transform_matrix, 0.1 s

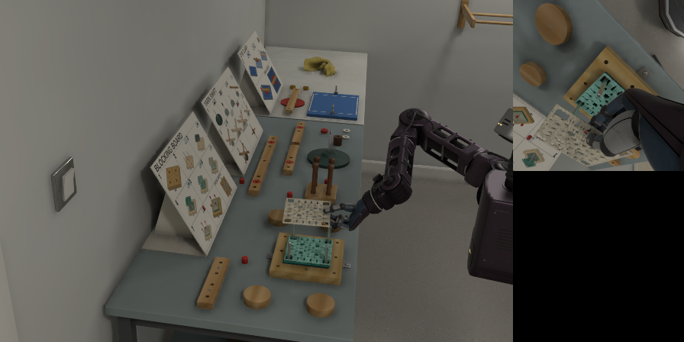R 498 -67 140, 98 17 -3, -4 4 -100, 1, tips 12 31 104, 20 44 106, 6 45 105, -8 34 48, -18 34 43. Base. Camera 203 1383 991, 29 -85 -44, -94 -34 3
matrix: 0.169 -0.035 0.985 0.498 -0.985 0.039 0.170 -0.067 -0.044 -0.999 -0.028 0.140; gripper: 0.001; thumb: 0.012 0.031 0.104; index: 0.020 0.044 0.106; middle: 0.006 0.045 0.105; ring: -0.008 0.034 0.048; little: -0.018 0.034 0.043
base: 0.000 0.000 0.000

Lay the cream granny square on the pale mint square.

matrix: 0.171 0.012 0.985 0.483 -0.984 0.059 0.170 -0.042 -0.056 -0.998 0.022 0.117; gripper: 0.000; thumb: 0.014 0.042 0.100; index: 0.018 0.037 0.103; middle: 0.005 0.041 0.103; ring: -0.009 0.035 0.047; little: -0.018 0.035 0.042
